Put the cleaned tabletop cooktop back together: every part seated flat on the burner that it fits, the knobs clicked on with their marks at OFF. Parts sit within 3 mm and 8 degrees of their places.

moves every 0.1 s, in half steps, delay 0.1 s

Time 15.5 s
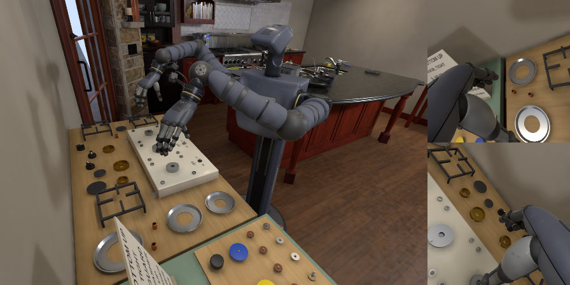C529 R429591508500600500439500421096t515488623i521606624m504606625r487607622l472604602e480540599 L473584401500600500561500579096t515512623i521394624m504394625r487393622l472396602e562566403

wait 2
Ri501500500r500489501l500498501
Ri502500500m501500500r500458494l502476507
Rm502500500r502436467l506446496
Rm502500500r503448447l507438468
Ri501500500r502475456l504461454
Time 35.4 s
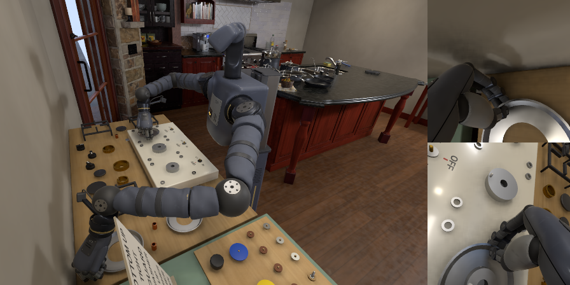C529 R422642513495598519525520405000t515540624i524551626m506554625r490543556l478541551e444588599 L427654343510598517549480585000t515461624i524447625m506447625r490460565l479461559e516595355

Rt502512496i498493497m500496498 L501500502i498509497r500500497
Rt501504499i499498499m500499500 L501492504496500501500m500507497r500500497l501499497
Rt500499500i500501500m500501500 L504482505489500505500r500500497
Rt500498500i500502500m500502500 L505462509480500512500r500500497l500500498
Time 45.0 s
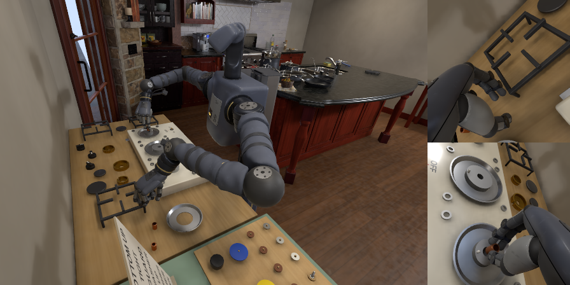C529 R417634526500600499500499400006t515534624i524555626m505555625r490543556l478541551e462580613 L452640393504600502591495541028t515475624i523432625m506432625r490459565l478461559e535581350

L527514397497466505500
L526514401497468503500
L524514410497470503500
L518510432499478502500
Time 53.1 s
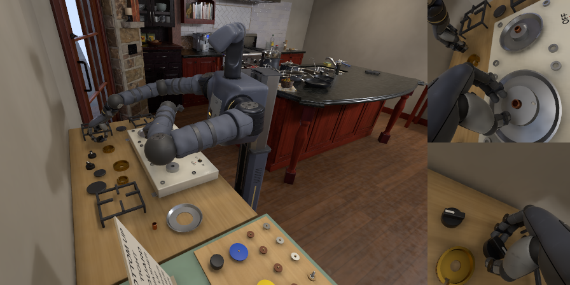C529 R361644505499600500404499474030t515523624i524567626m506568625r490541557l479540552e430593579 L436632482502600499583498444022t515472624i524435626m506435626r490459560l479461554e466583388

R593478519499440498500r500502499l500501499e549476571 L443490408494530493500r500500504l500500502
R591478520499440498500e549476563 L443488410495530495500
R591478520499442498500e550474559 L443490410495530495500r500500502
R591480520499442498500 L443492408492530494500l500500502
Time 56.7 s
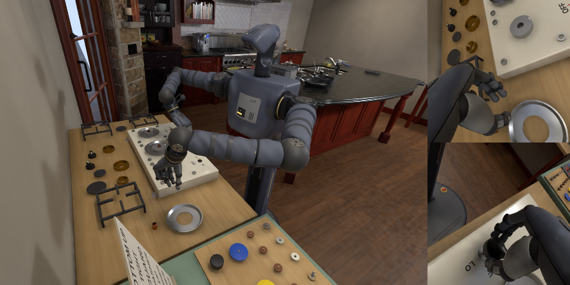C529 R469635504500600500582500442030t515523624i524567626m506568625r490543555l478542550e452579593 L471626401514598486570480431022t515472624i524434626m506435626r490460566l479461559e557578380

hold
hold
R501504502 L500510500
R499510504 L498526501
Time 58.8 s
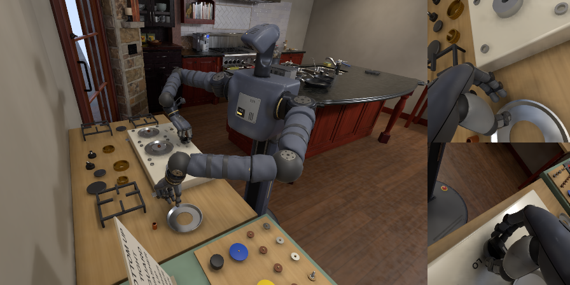C529 R469641505500600500581500441029t515524624i523567625m506568625r490543556l478542551e452580593 L471648402514598486569480431022t515472624i524434626m506435626r490460566l479461559e557589382

R500522500
R500526500
R498526501
hold
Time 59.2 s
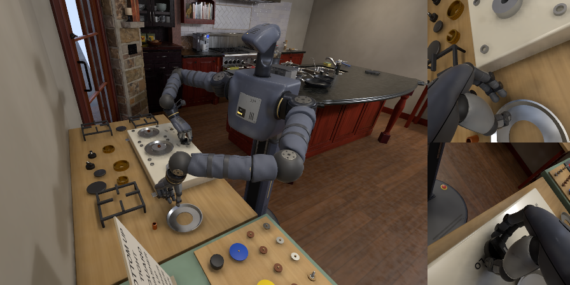C529 R470642504499600499581500441029t515523624i523566625m506567624r490543556l478542551e452580593 L471647402514598486569480431022t515472624i524434626m506435626r490460566l479461559e556589382

R498522501
R498514501
R498504501
R498498501
R498494501
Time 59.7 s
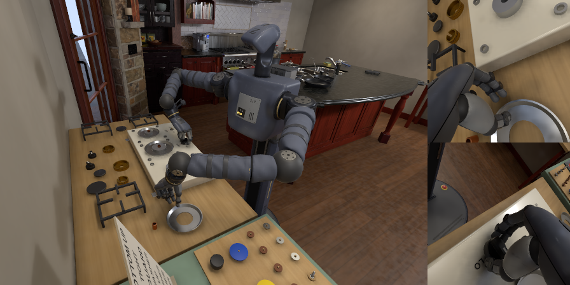C529 R470642504500600500581500442029t515523624i523566625m506567624r490543556l478542551e452580593 L471648402514598486569480431022t515472624i524434626m506435626r490460566l479461559e557589382

hold
Ri498481494m499483493
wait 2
L498514501
L498526501499500502500t500496500i500505500m500505500
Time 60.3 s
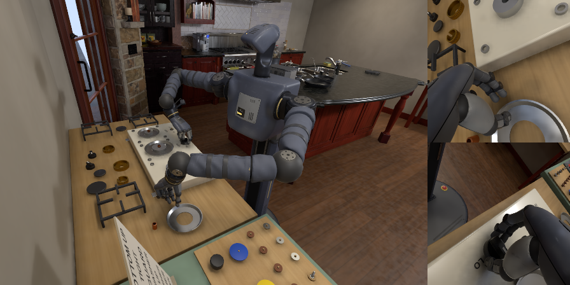C529 R469642504500600500581500442029t516523624i524566625m506568625r490543556l478542551e452580593 L471648402514598486569480431022t515472624i524434626m506435626r490460566l479461559e557589382

L498532501t500495500i500506500
L500528500t500495500i500506500m500506500
L500520500t500495500i500506500m500506500
Lt500496500i500506500m500506500
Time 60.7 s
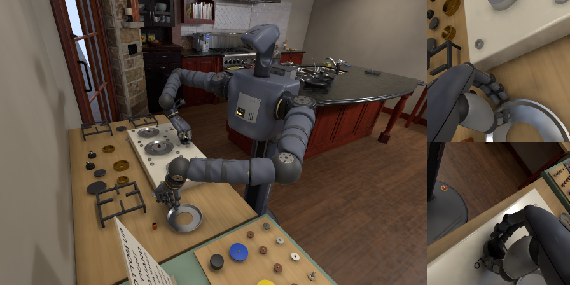C529 R469642505500600499581500442029t516523624i524566625m506568625r490543556l478542551e452580593 L470654402513598486569480431012t515467624i524441625m506440626r490460566l479461559e556592383

L503504497t500496500i500505500m500506500
Lt500495500i500506500m500506500
Lt500495500
Lt500499500i500501500m500502499
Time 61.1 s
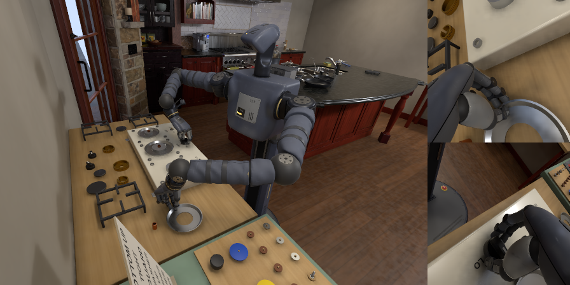C529 R469642505500600499581500442029t516523624i524566625m506568625r490543556l478542551e452580593 L470654402513598486570481431002t515463625i524447626m506446626r490460566l479461559e556592383

Rt502528491i498485495m500486495 Lt501492497i499502498m500504497r500500499l500500499
Rt501510498i499495499m500495499 L505496496505498503500t501486494i498505497m500506496r500500497l500500497
Rt500499500i500501500m500501500 L507484494509498508500t502482493i498507497m499508496
Rt500498500i500502500m500502500 L508466491515500515500t502484494i498508497m499508496r500500497
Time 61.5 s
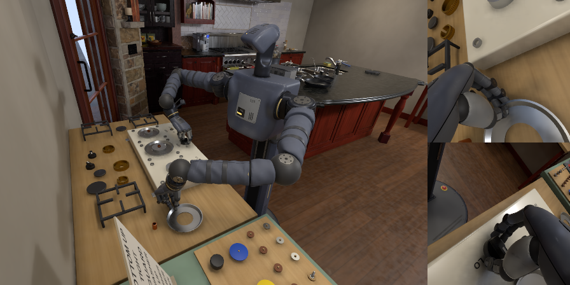C529 R469642504500600499581500442030t516523624i524567625m506568625r490543556l478542551e452580593 L471654402513598487570482431000t515461624i523448625m507447626r490460565l479461558e557592382

R500496500t500497500i500503500m500503500 L513452488521500521500m499509495r500500497l501499498e551502481
R500484500t500497500i500504500m500504500 L520444482526500526500l501499498e563506480
R500468500t500493500i499510500m500510500r500498504l501498503 L524444476529500527500r500500497l501499498e568510483
R493456498500504500500t499495500m500507500r500499504l500499503 L529450471529500527500m499508496r500500497l500500498
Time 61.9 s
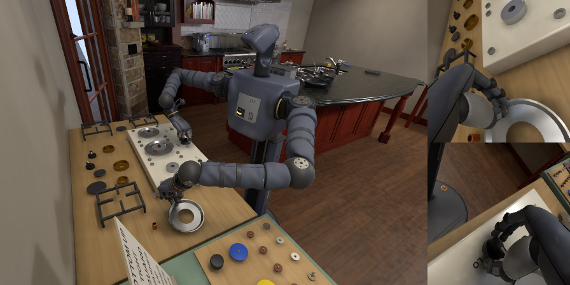C529 R469640504500600499581500442037t516519625i524571626m506572625r490543556l478542551e452580593 L473645400498600500571502430000t515461624i523448625m507448625r490460561l479460555e567593379

R479454491500510500500t499507500i499494500m500495500r500498510l501498508 L532454466529500527500
R446470478502522499500t500508500i500494500m500490500 L535458463529500527500r500499497l500500498
R415490464502534499500t500507500i500494500m500493500 L537462462529500527500
R396500457500542500500i500498500 L532464466523502523500
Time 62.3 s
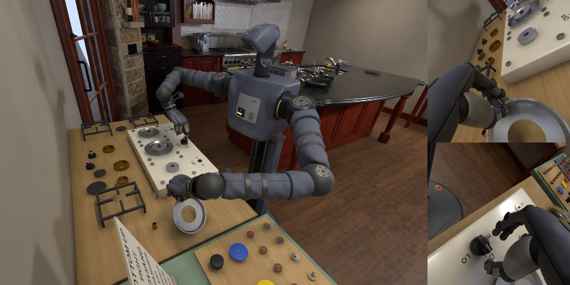C529 R461632501500600500574500433033t515522625i524571626m506570625r490540566l479539559e451579592 L480633393475594523567534434000t515461624i523448625m506449625r490459558l479460552e584599377

R394504455500544500500t500509498i500494499m500497499r500500499l500500499 L525462472518502518500t501484494r499499499l500499499
R395506459500544500500t500503500i500497500m500498500r500499500l500499500 L515454485511500509500
R395508459499544502500t501508498i500495499m500495499r500500499l500500499 L504450501e504480493
R395510459499542502500t501516495i499491497m500491497r500500497l500500498e477512465 L489450528500508500500m499506498r500498499l500499499e486476494
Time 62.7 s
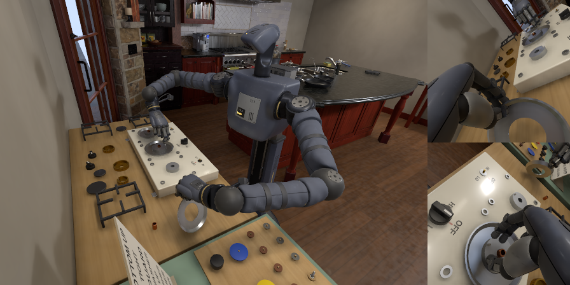C529 R439633492501600500549500413025t515528624i524567625m506568625r490540566l478539559e447583586 L484624388465587533562548439000t515461624i523448625m506449624r490458557l478459551e588599377

R394514457501542502500t500498500i500501500m500500501r500501500l501500500e475512457 L482458553499516498500e468484497
R394518455501544502500m500503501r500500501e474514453 L471470579499522498500e455492502
R396520457499544502500t499489503l500500502 L464480593500524500500e443498506
R397520459499542502500l500500501 L463484602500528500500e434500510
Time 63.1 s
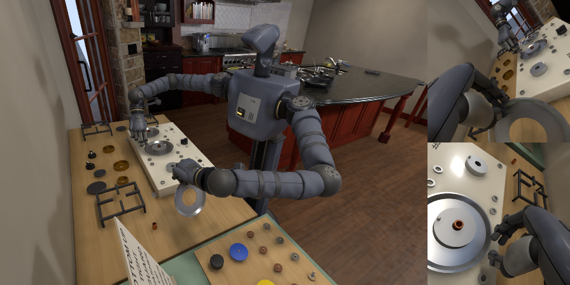C529 R417635482501600500519500402023t515529623i524567625m506566625r490540566l479539559e441586576 L479616401470588537555548431000t515461624i523448625m505449625r490457556l478458550e579596377

R396520457501542502500 L463484604500528500500e427500515
R396520457501544502500 L461484605502528499500e423498520
R396520457499544502500 L461486605502528499500e420498525
R396520457501542502500 L463490604500528500500e419500531
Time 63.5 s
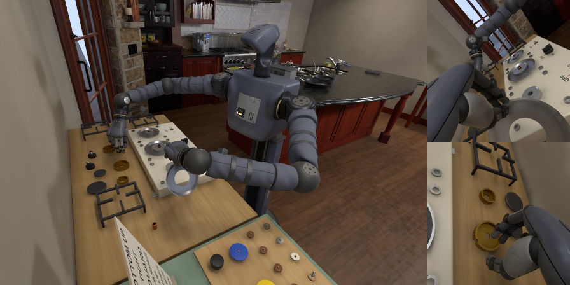C529 R395639473501600500488500401026t515526624i524568625m506567625r490540566l479539560e437589562 L471613423478588543539548422000t515461624i523448625m505449625r490457556l478458550e563596381

R396520457501542502500 L464496600500526500500e419498536
R399518458501542502500 L471512581500522500500
R406518462501540504500 L478528562496516499500
R431512470501530504500 L484536552484508496500
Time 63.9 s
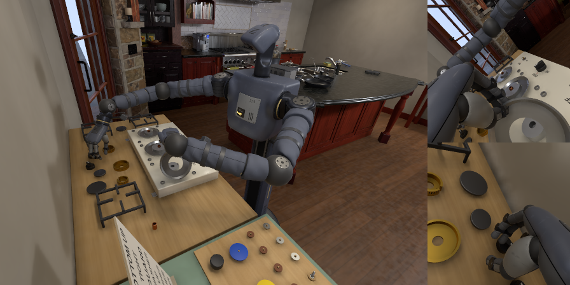C529 R376643465501600500462501407026t515526624i524568625m506567625r490540566l479539560e434591548 L465613441486588546526548416000t515461624i523448625m505449625r490457556l478458550e551596386

R457508479501518504500 L488536551473502493500
R479502491499510502500 L488536553467500493500
L488538553462500492500
R499502502 L487542549464500491500e457458525
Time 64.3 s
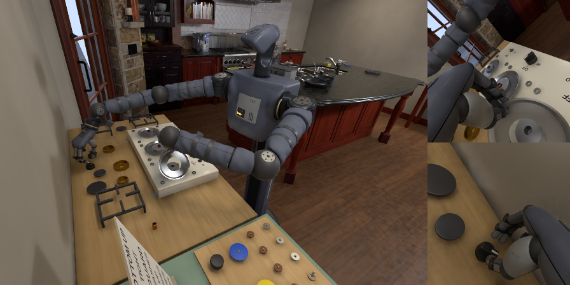C529 R365645460500600500448500415026t515526624i524568625m506567625r490540566l479539560e434591536 L462622452492595531525532408000t515461624i523448625m505449625r490457556l478458550e543594391

L489540543466500491500e458462529
R499500498 L493530527476498494500e467476524
L496518516485498498500
L500508506494500500500
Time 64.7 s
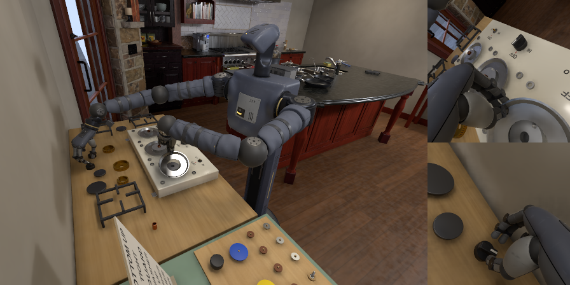C529 R365645461500600500448500415026t515526624i524568625m506567625r490540566l479539560e434591536 L459630460498600508526508404000t515461624i523448625m505449626r490457556l478458550e534587397

hold
R502500499 L500500500500500500500
hold
R501502502
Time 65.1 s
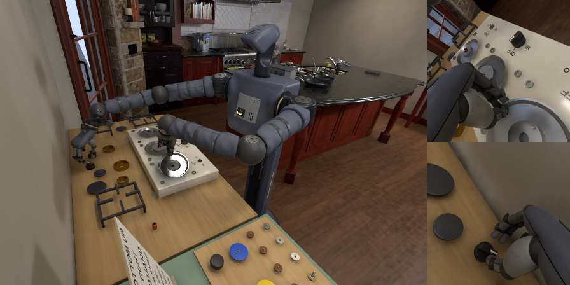C529 R365645460500600500448500415026t515526624i524568625m506567625r490540566l479539560e434591536 L459631460498600505526505404000t515461624i523448625m505449626r490457556l478458550e533586398

R499510502500496500500 L493502506498500499500
R499522502500494500500t500505500i500496500m500496500 L489508512495500497500
R500528500i500495500m500495500 L489516513489500497500
R498526501500498500500t500505500i500495500 L493524512484500496500
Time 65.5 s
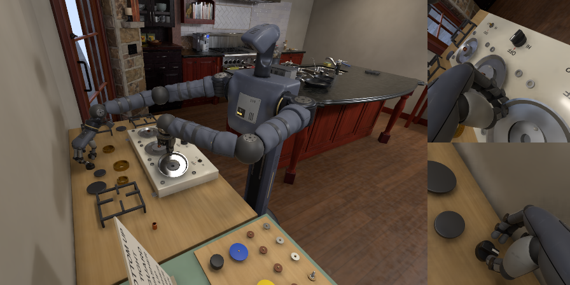C529 R365647461500600500450500414025t515527624i524567625m506567625r490540566l479539560e434592535 L458632461500600503526503404000t515461624i523448625m505449626r490457556l478458550e531586399

R500516500t500504500i500495500m500495500 L497528511482500497500
Rt500504500i500495500m500495500 L499528511482500497500
Rt500504500i500495500m500495500 L498526509484500496500t500484494m500507496
Rt500499500i500494500m500495500 L498522507486500496500
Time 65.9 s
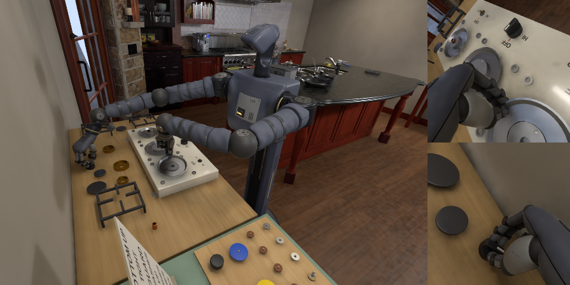C529 R365651461500600500450500413012t515533624i524560626m506559625r490540566l479539560e435594534 L457638463503599489526489404000t515461624i523448625m505449626r490457556l478458550e526584405

Ri500496500m500497500 L499518502487500498500
Rt501507498i499498499m500498499l500500499 L501514502491500498500
Rt502516495i499497498m500497497r500500497l500500497 L501510502496500499500
Rt502521493i499495497m499495496l501500497
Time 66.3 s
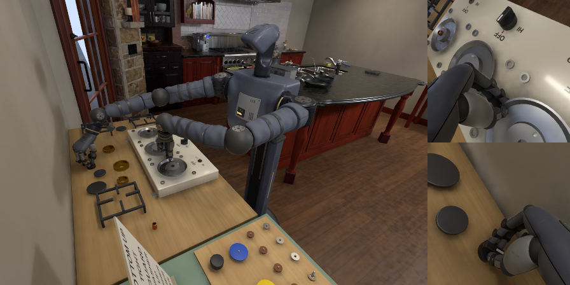C529 R365651461500600500450500413010t515531624i524556626m506556625r490540566l479539560e435594534 L457642464505598481526481405000t515461624i523448625m506448626r490457556l478458550e524583407

Rt502517494i499493497m499494497r500500497
R499500498t501515495i498492497m499492497r500500497l501501497
Lt500488496i499506498m500505497
Rr500500497 Lt500496499i500502499m500502499
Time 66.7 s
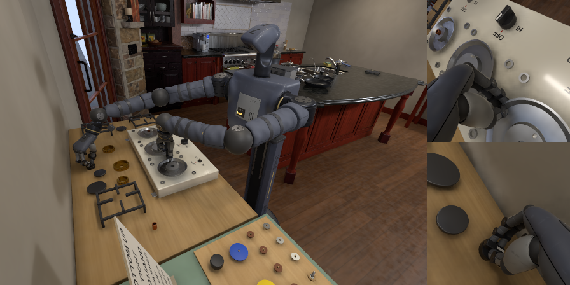C529 R365651461500600500450500413007t515536624i524558625m506558625r490540562l479539556e435594533 L457642464505598481526480405000t515461624i523448625m506449626r490457556l478458550e524583408

R500496500r500500497l500500498 L500502500500498500500t500501500i500499500m500499500
R503484503500498500500 Lt500502500i500497500m500498500
R509472510500496500500r500501497l500500498 L500498500t500503500i500496500m500496500
R530466531500490500500e496482566 L500488500t500504500i500495500m500495500
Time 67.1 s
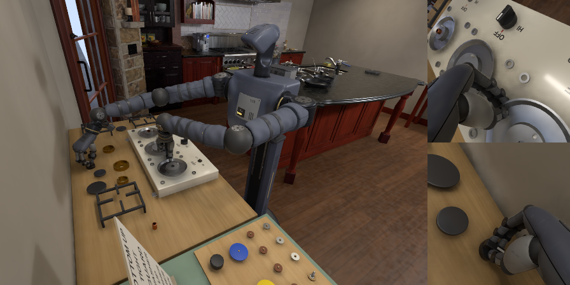C529 R365649461500600500451500413007t515535624i523558625m506557625r491540559l479540553e434593536 L457642464505598481527480406002t515464624i523447625m506447626r490457556l478458550e524583407

R555466555500482500500 L501474498i500493500m500493500r500501502l500501501
R570468571500476500500r499501499l500501499 L501460487500498500500t500511500i500488500m500487500r500504504l501502505e506476490
R576472576500472500500 L502456470502494501500t500508500i500489501r500501505l500502504e511474480
R577472574499472498500 L501472437504484501500r500501503l501502504e527484463
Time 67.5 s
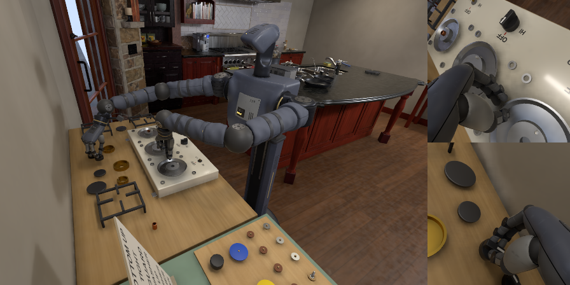C529 R375643471499600500461500408007t515535624i523558625m506557625r490541557l479540552e435590553 L457637463506598481527480406014t515468624i523440625m506439626r490458558l478459552e524580407

R577474574501474498500r500501499l500501499 L500494406507476502500i501497500r500499505l500501504e543498448
R577474574501474498500 L500502392507472502500
R577476574499472498500 L500504392507472502500l500499503
R578476576499472498500 L501506394505472505500r500500502l501500502
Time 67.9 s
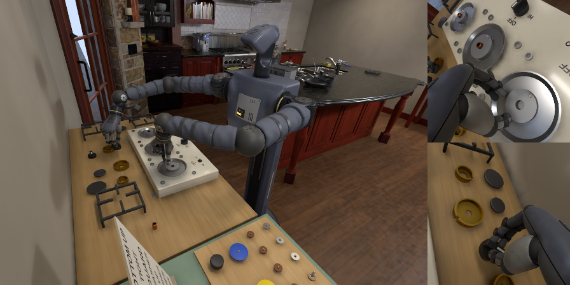C529 R390638487499600501480500402007t515535624i523558625m506557625r490542556l478542551e440587574 L457634446507599486541484410027t515474624i524432625m506432626r490459563l478461557e532579397

R576478578499472498500 L501510394505472505500
R576478578499472498500 L499512394505472505500r500501501
R578480578499472498500 L499514394505472505500r500501501e540508472
R578484576501472498500 L501518394505472505500
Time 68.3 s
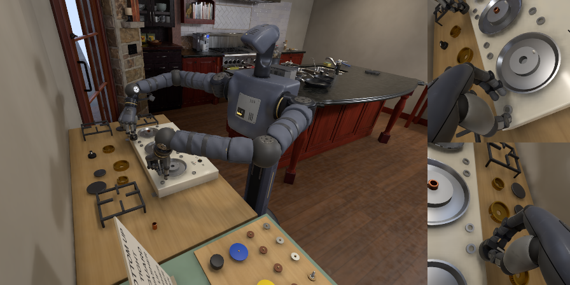C529 R406633503499600500500500400007t515535624i523558625m506557625r490542556l478542551e450580591 L457636423506599492560490420028t515474624i524432625m506432626r490459565l479461559e543582389

R578488576501472498500 L501520394505472505500
R578492576499472498500 L501524396504472505500
R578498578499472498500 L501522396504472505500
R576502578499472498500 L501522400504474505500
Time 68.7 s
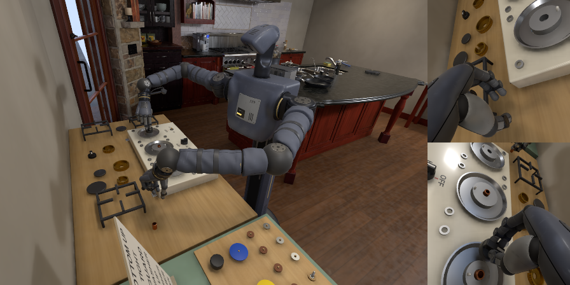C529 R423630519499600500520500402007t515535624i523558625m506557625r490542556l478542551e463571604 L457640401504600497575495434028t515474624i524432625m506432626r490460566l479461559e550585384

R576508578501472498500e567466539 L501520408504476505500e512508497
R573512575502474499500 L502516433501482504500
R569514568500476500500 L500508456499488502500
R552516552499482498500 L501504481501494502500
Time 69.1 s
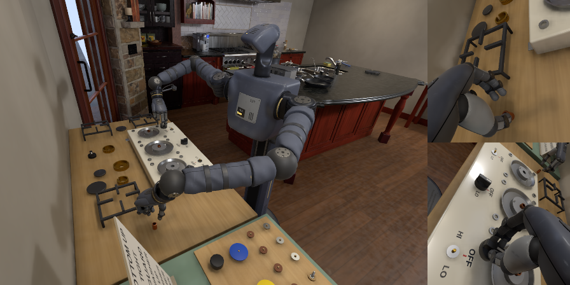C529 R439631535499600500539501408007t515535624i523558625m506557625r490542556l478542551e477563612 L458644382501600500585500448028t515474624i524432625m506432626r490460566l479461559e553588383

R530514531499488498500t500515495i499492497r500501500 L500500494
R512510513
R503504503 L498502501
hold
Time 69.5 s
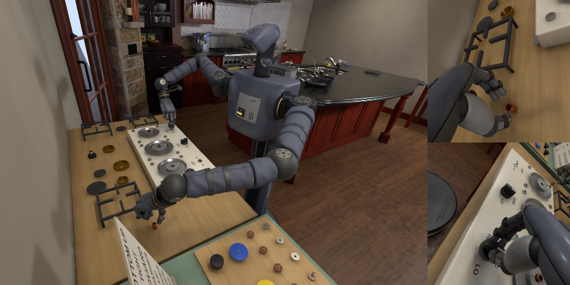C529 R446634543500600500547500412007t515535624i523557625m506557625r490543556l478542551e484560615 L458645380500600500587501450028t515474624i524432625m506432626r490460566l479461559e553589383

hold
hold
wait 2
L498498501
hold
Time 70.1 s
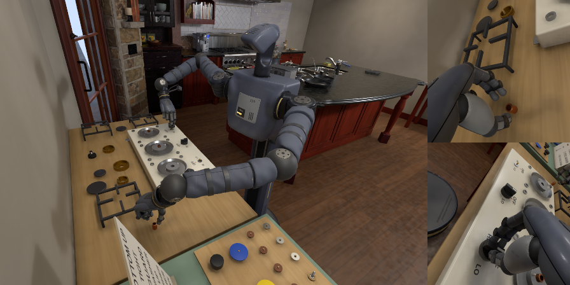C529 R446634543500600500547500412007t514535624i523557625m506557625r490543556l478542551e484560615 L457645380500600500587500450028t515474624i524432625m506432626r490460566l479461559e553589384

hold
hold
R500506500 L500514500
R500514500500498500500 L500526500498500499500t500496500i500504500m500505500
R500522500 L500532500t500495500m500506500
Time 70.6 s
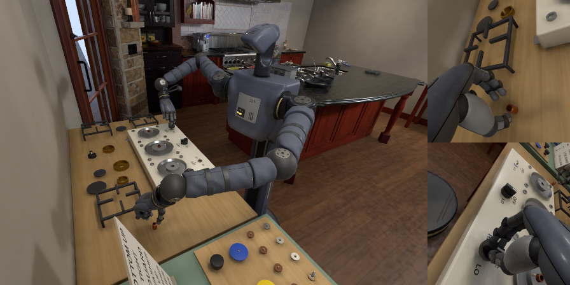C529 R446635543500600500547500412007t514535624i523557625m506557625r490543556l478542551e484560615 L457646380500600500587500450028t515474624i524432625m506432626r490460566l479461559e553589384

R500524500 L500528500t500495500i500505500m500506500
R500524500 L500520500t500495500i500505500m500506500
R501524502t502516495 Lt500496500i500505500m500506500
R501528502 Lt500496500i500505500m500506500
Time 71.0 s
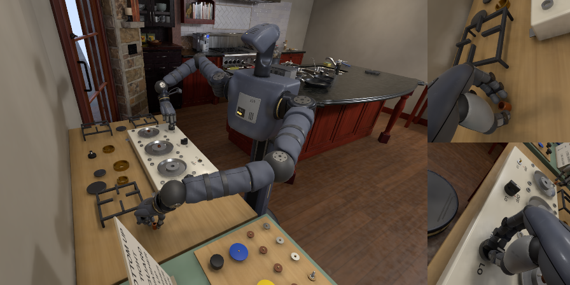C529 R446638543500600500548500412007t514535624i523557625m506557625r490543556l478542551e482560614 L458652380500600499587500450015t515468624i524438625m506439626r490460566l479461559e552592385

R501530502 Lt500495500i500505500m500506499
R499532502 Lt500501500i500505500m500501499
R499530502 Li500505500
R499520502 Lt500493498i499502499m500504498
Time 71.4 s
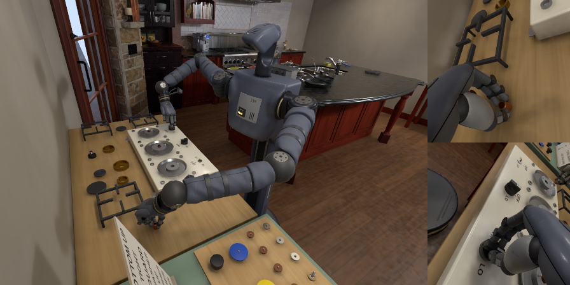C529 R446639543499600500548500412007t514535624i523557625m506557625r490543556l478542551e482560614 L458651380500600499587500450010t515467625i524443626m507443626r490460566l479461559e552592385

R499508502 Lt501485496i498503498m499507498r500500497l500500498
R501500502 Lt502486496i499502498
R501494502 Lt502486496i499504499r500500497l501500497
Li499505498m500507497r500500497l501499497
